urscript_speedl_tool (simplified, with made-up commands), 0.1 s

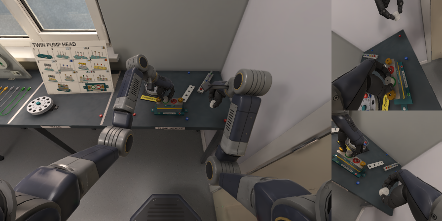R 206 443 390, 0 100 0, -1 0 100, 18, tips 14 30 124, 24 61 126, 6 63 125, -10 43 56, -22 41 51. L -1 526 494, -1 100 -1, -96 -1 -29, 18, tips 16 -30 125, 24 -63 125, 6 -62 125, -10 -40 59, -21 -40 54. Base. Head 0 52. Camera 636, 0 79 61, 100 0 0

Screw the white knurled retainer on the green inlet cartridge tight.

right: speedl(in_tool([0.000, 0.000, 0.000, 0.00, 0.00, 0.00]), a=5)
right: rq_move(247)
right: set_thumb([0.000, 0.000, 0.000])
right: set_index([0.000, 0.000, 0.000])
right: set_middle([0.000, 0.000, 0.000])
right: set_ring([0.000, 0.000, 0.000])
right: set_little([0.000, 0.000, 0.000])
left: speedl(in_tool([0.000, 0.000, 0.000, 0.03, 0.02, -0.29]), a=5)
left: rq_move(209)
left: set_thumb([0.011, 0.041, 0.000])
left: set_index([0.001, -0.020, 0.000])
left: set_middle([0.000, -0.030, 0.000])
left: set_ring([0.000, 0.000, 0.000])
left: set_little([-0.002, -0.001, 0.012])
set_base([0.000, 0.000, 0.00])
set_head([0.00, 0.00])
